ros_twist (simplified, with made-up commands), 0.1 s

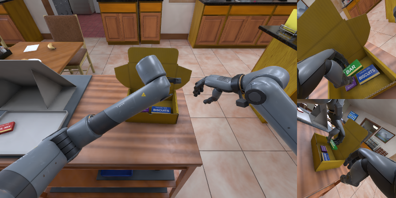R 532 -222 1009, 19 17 -97, 74 62 26, 29, tips 16 24 124, 26 70 124, 6 70 125, -15 70 121. L 582 -28 979, 0 0 -100, -100 5 0, 31, tips 17 -23 123, 26 -71 124, 6 -70 124, -15 -69 121. Base. Head 0 45. Camera 132 0 1397, 71 0 -71, 0 -100 0

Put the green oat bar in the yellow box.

right_twist: {linear: {x: 0.000, y: 0.000, z: 0.000}, angular: {x: 0.00, y: 0.00, z: 0.00}}
right_gripper: {position: 0.029}
right_thumb: {thumb_x: 0.000, thumb_y: 0.000, thumb_z: 0.000}
right_index: {index_x: 0.000, index_y: 0.000, index_z: 0.000}
right_middle: {middle_x: 0.000, middle_y: 0.000, middle_z: 0.000}
right_ring: {ring_x: 0.000, ring_y: 0.000, ring_z: 0.000}
left_twist: {linear: {x: 0.012, y: -0.108, z: -0.122}, angular: {x: -0.01, y: 0.02, z: -0.08}}
left_gripper: {position: 0.016}
left_thumb: {thumb_x: 0.000, thumb_y: 0.000, thumb_z: 0.000}
left_index: {index_x: 0.000, index_y: 0.000, index_z: 0.000}
left_middle: {middle_x: 0.000, middle_y: 0.000, middle_z: 0.000}
left_ring: {ring_x: 0.000, ring_y: 0.000, ring_z: 0.000}
cmd_vel: {linear: {x: 0.000, y: 0.000}, angular: {z: 0.00}}
head: {pan: 0.00, tilt: 0.00}
